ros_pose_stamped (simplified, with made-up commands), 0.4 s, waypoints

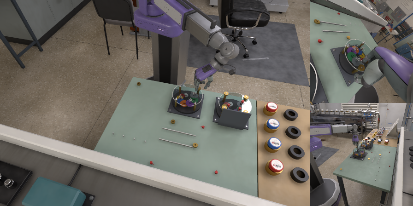R 395 508 90, 0 0 -100, 72 -70 0, 15, tips 15 24 122, 16 73 123, 7 36 87, -9 32 79, -18 32 70. Base. Camera 1114 718 852, -52 -37 -77, -54 84 -4
pose: {position: {x: 0.3945, y: 0.5075, z: 0.0899}, orientation: {x: 0.921, y: 0.390, z: -0.001, w: 0.001}}
gripper: {position: 0.0151}
thumb: {thumb_x: 0.0153, thumb_y: 0.0243, thumb_z: 0.1218}
index: {index_x: 0.0157, index_y: 0.0729, index_z: 0.1232}
middle: {middle_x: 0.0066, middle_y: 0.0360, middle_z: 0.0870}
ring: {ring_x: -0.0087, ring_y: 0.0315, ring_z: 0.0785}
little: {little_x: -0.0180, little_y: 0.0324, little_z: 0.0702}
base: {forward: 0.0000, left: 0.0000, turn_left: 0.000}

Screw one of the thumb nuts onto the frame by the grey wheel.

pose: {position: {x: 0.3844, y: 0.4995, z: 0.0900}, orientation: {x: 0.922, y: 0.388, z: -0.002, w: 0.001}}
gripper: {position: 0.0118}
thumb: {thumb_x: 0.0153, thumb_y: 0.0242, thumb_z: 0.1218}
index: {index_x: 0.0149, index_y: 0.0649, index_z: 0.1219}
middle: {middle_x: 0.0066, middle_y: 0.0360, middle_z: 0.0871}
ring: {ring_x: -0.0087, ring_y: 0.0312, ring_z: 0.0783}
little: {little_x: -0.0178, little_y: 0.0327, little_z: 0.0708}
base: {forward: -0.0001, left: -0.0003, turn_left: 0.000}
